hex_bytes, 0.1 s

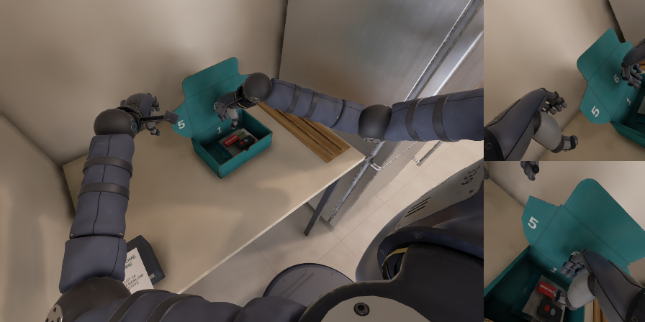R -55 538 581, -5 100 6, -64 -7 77, 33, tips 15 23 124, 21 70 125, 4 71 125, -12 72 122, -28 73 109. L -254 453 500, -2 92 39, 15 39 -91, 59, tips 15 -10 125, 21 -83 125, 4 -84 125, -12 -84 121, -27 -86 109. Base. Camera 1474, -1 79 61, 100 2 0

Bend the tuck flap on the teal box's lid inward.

7EC80D6DC7957FE7FFB1380080080080080080080080080080080080080080080080080080080080080062C800800800800800800800800800800800800800800800800800800
